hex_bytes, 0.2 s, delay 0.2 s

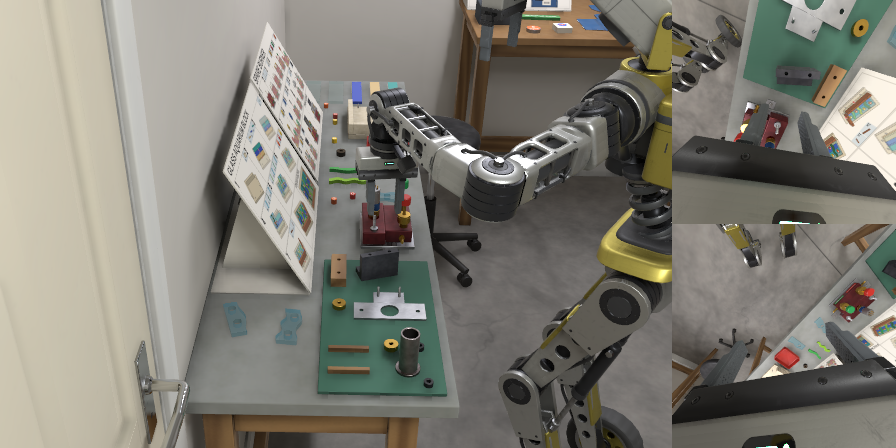R 349 526 1572, 0 100 0, -62 0 -78, 110. L 102 749 1285, 0 100 0, -99 0 -12, 42. Camera 889, 1 52 85, 100 -1 0

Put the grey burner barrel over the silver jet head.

800800800800800800000A4481380F8008008009E7
